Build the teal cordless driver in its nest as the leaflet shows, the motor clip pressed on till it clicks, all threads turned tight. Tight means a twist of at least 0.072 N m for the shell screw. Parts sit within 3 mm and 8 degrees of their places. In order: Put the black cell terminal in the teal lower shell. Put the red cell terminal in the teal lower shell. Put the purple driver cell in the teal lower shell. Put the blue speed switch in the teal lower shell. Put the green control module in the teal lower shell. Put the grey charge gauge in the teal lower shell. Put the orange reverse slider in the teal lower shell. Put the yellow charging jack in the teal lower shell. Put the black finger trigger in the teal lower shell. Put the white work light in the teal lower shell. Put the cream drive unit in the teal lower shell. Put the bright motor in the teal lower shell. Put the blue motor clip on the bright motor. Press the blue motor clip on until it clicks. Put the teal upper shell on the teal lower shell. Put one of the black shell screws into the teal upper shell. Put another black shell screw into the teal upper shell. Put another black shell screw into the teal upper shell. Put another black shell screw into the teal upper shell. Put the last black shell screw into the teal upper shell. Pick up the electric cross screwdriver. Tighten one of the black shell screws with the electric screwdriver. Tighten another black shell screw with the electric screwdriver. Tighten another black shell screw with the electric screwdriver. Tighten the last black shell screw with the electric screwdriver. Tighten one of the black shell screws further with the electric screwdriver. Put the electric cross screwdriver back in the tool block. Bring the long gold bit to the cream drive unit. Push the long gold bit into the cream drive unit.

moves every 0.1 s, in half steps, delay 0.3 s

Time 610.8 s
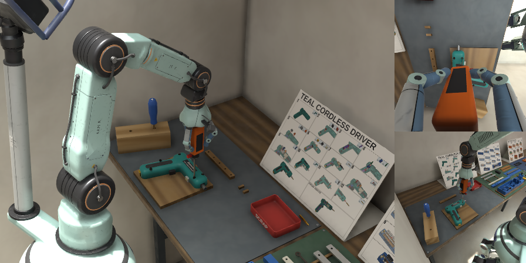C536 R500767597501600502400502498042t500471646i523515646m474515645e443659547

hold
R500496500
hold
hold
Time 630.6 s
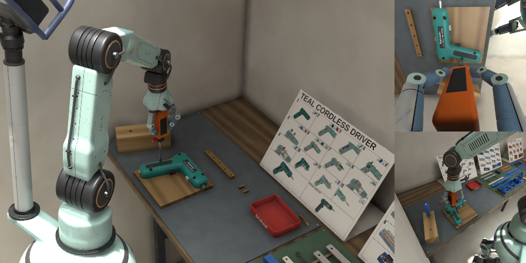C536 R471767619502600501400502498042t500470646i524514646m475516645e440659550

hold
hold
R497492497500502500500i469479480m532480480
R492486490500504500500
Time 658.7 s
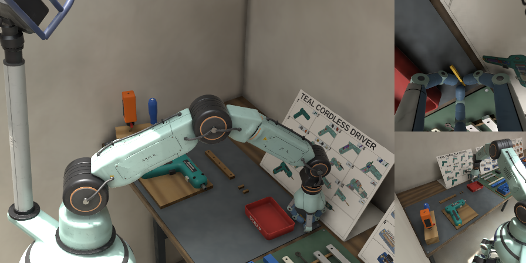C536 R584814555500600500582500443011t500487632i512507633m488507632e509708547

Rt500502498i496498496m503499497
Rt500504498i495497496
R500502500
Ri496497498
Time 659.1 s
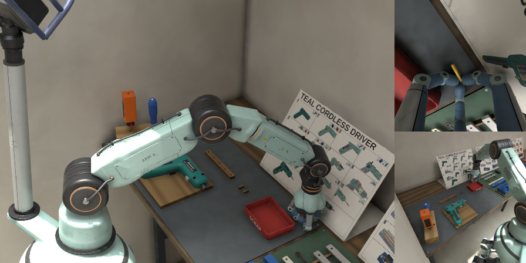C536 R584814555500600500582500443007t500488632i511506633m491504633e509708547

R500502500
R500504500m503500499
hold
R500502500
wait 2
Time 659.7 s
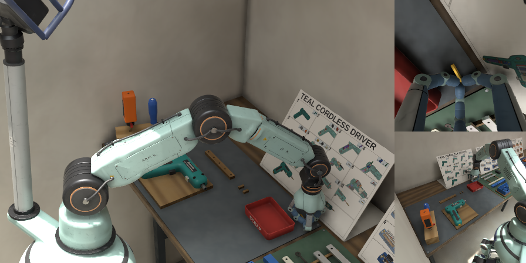C536 R584814555500600500582500443005t500490632i510506632m492504631e509708547

R500498500
R500496500
R500492500
R500486500
R500486500
R500490500
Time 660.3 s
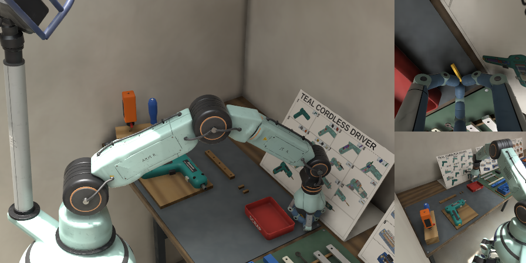C536 R584814555500600500582500443005t500490632i510506632m492504632e508708547

R500494500
hold
hold
hold
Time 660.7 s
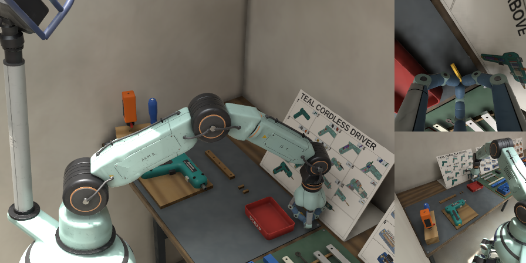C536 R584811555500600500582500443005t500490632i510506632m492504632e508706547

R496486501
R491472504i496496497m502501499
R468464510500498500500
R441464518500496500500
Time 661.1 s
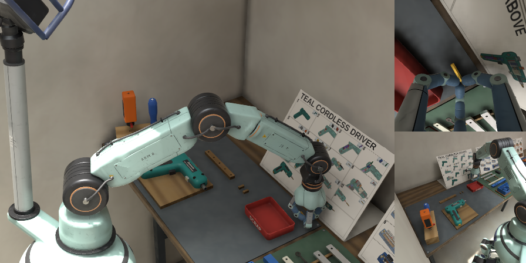C536 R584811555500600500582500443005t500490632i510506632m492504632e508706547

R418476527500494500500i495498497m503499498
R403490533500492500500
R397498533500492500500
R395500534499492503500
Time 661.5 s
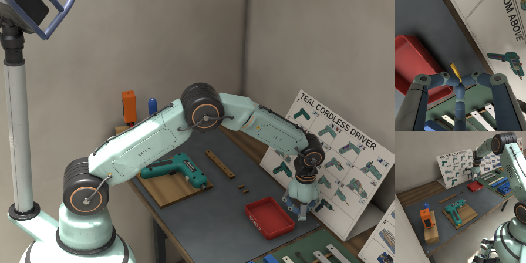C536 R577804557500600500583500444005t500490632i511506632m492504632e502697548

R398500535499492503500
R398500535501492502500
R399500532501494502500
R397502533501494502500
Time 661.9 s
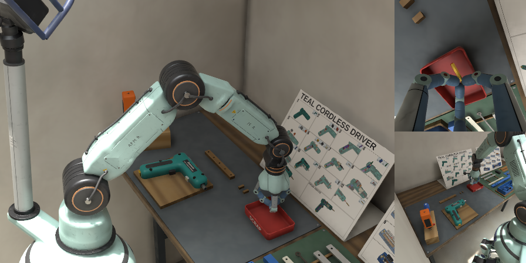C536 R555803564501600500586499449004t500490632i510506632m492504631e489684552

R400502534500492500500
R405504532500492500500
R418514527501494502500
R439524519501496502500
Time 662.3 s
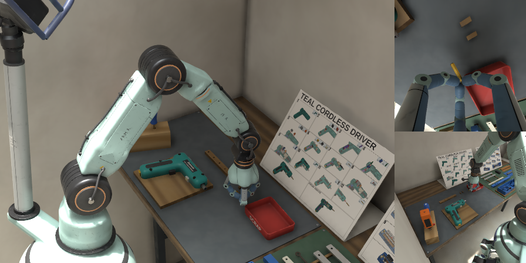C536 R533803572500600500589500454004t500490632i510506632m492504631e477675555

R466528511
R487526505
R498514501
Ri496496497m503500498
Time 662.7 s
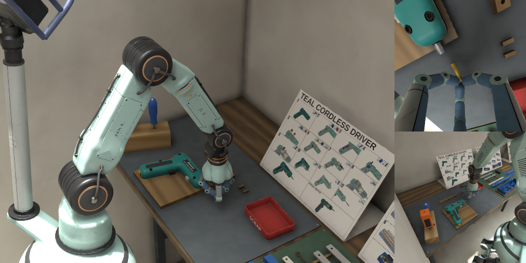C536 R515806578501600500591499459004t500490632i510506632m492504631e469671558

R500500500
hold
hold
R497500503498498501500
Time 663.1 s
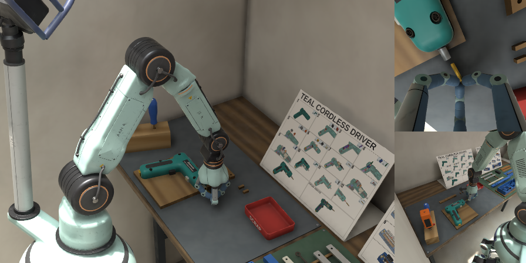C536 R513809579500600500591500459004t500490632i510506632m492504631e471672559

R493500505
R492500507501498502500
R495500508
R497500508
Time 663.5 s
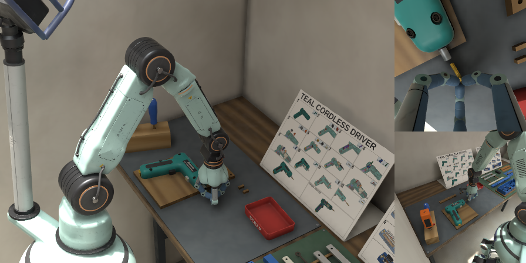C536 R513809579500600500591500459004t500490632i510506632m492503631e471672560

R498500505
hold
hold
R499500503
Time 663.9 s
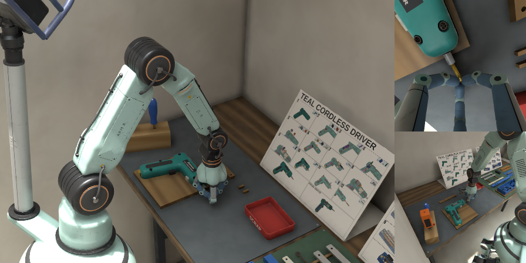C536 R511809580499600500592501460004t500490632i510506632m492503631e470672560

R497500503
hold
hold
hold
hold
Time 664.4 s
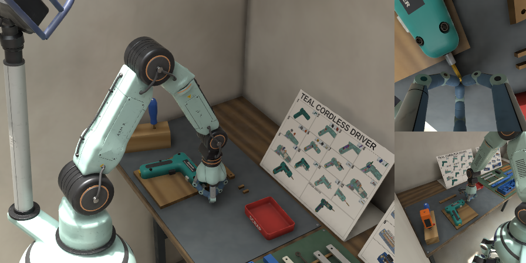C536 R511809581499600500592501460004t500490632i510506632m492503631e470672560

Rm502501499
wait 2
R501500497
R504500494499500498500
R504500494
R502500495
hold
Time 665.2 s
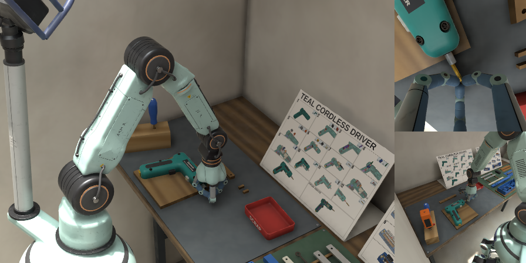C536 R511809581499600500592500460004t500490632i510506632m492504631e470672560

hold
hold
R503498501500502500500
R503498503
hold
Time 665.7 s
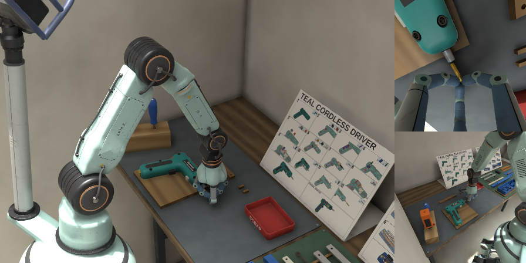C536 R512809580500600500592500460004t500490632i510506632m492504631e470672560

hold
hold
R498498501
hold
R497498503
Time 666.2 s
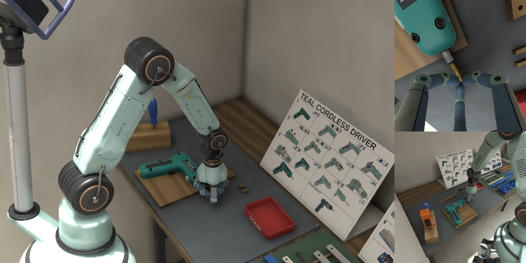C536 R512809580500600500591500459004t500490632i510506632m492504631e470672560

hold
R497500503
R497500503
R499500503
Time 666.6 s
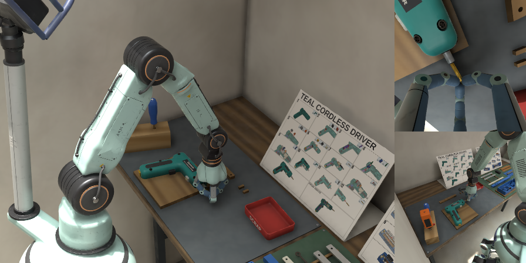C536 R512809581500600500591500459004t500490632i510506632m492504631e470672560

hold
hold
hold
hold
hold
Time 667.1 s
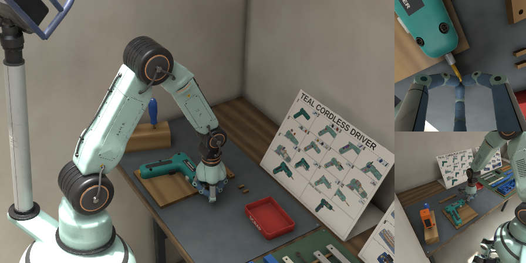C536 R511809581500600500591500459004t500490632i510506632m492504631e470672560

R501500502
R500500504
hold
Ri495497497m502499498
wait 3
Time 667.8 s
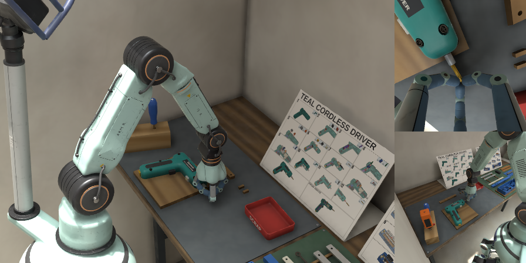C536 R511809581500600500591500459004t500490632i510506632m492504631e470672561

hold
R499500498
R501500497
R502498495
R504498494
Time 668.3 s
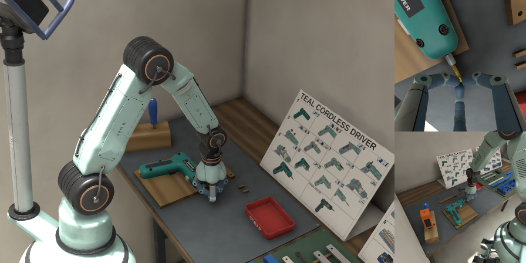C536 R511809582500600500591500459004t500490632i510507632m492503631e470672561

hold
hold
hold
R500498500
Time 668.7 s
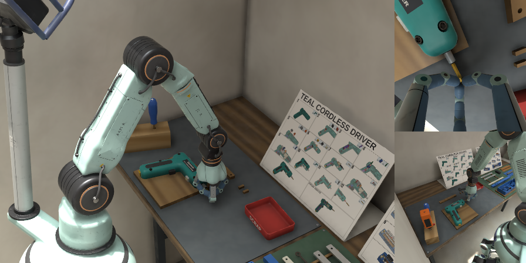C536 R512809581500600500591500459004t500490632i510507632m492503631e470672560

hold
R500500500i496496497m503501499
hold
hold
hold
